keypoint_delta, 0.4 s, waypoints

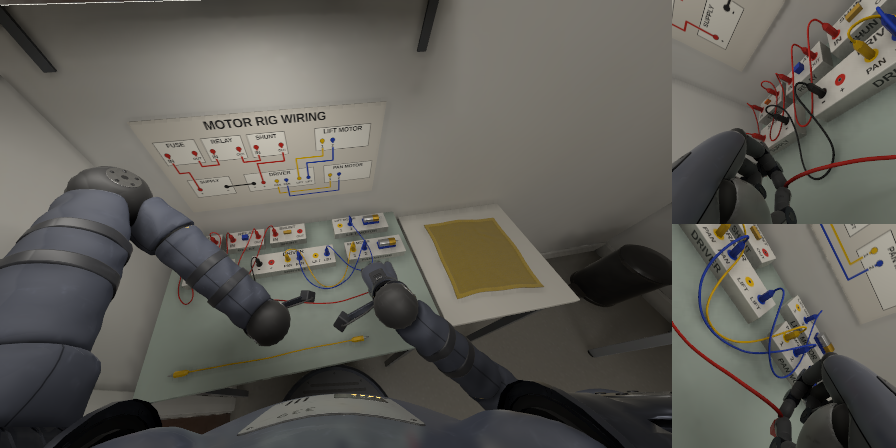R 110 575 236, 29 96 6, -31 3 95, 0, tips 18 38 107, 19 50 108, 7 44 64, -10 43 57, -22 42 52. L -232 584 186, -36 93 -10, 54 13 -83, 0, tips 18 -44 107, 19 -56 108, 6 -45 63, -11 -43 56, -22 -42 51. Base. Camera 676, 0 78 62, 100 0 0

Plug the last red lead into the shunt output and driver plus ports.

R474466563432510479431510478t501509495i502493495m500501498r500501499l501500499 L474465547548515537543514533t503485489i503515490m500500500r500500500l501500501 B500500500
